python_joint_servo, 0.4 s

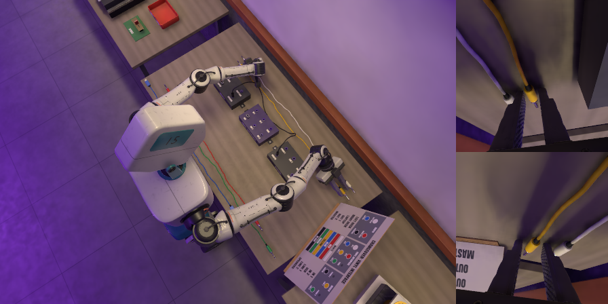R joints 78 10 -115 33 59 -80 -66, 657 -384 17, 17 -72 -67, 97 22 0, 29. L joints 78 18 -104 31 59 -80 -72, 638 444 17, 5 64 -76, -100 9 0, 21. Torso joints 403. Base. Camera 139 -371 1459, 11 29 -95, 84 -53 -6
right.servo_j([1.368, 0.181, -2.007, 0.573, 1.026, -1.395, -1.161])
right.gripper.move(0.029)
left.servo_j([1.357, 0.322, -1.809, 0.544, 1.024, -1.403, -1.255])
left.gripper.move(0.021)
torso.move(0.403)
base.move(0.000, 0.000, 0.000)

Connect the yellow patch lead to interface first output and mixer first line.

right.servo_j([1.366, 0.179, -2.008, 0.567, 1.028, -1.392, -1.163])
right.gripper.move(0.000)
left.servo_j([1.355, 0.319, -1.809, 0.536, 1.026, -1.401, -1.260])
left.gripper.move(0.000)
